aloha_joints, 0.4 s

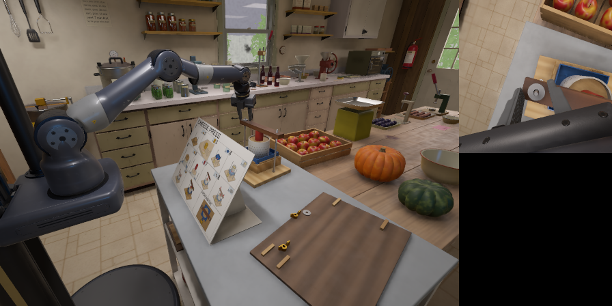R joints -9 69 25 9 69 150, 774 152 228, 26 20 -94, 60 -80 0, 40. Torso joints 577. Base. Camera 201 -735 541, 43 79 -43, 88 -48 -1
[-0.162, 1.203, 0.429, 0.163, 1.213, 2.626, 0.36, 0.577, 0.000, 0.000, 0.000]

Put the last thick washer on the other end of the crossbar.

[-0.149, 1.135, 0.512, 0.167, 1.196, 2.619, 0.36, 0.577, 0.000, 0.000, 0.000]
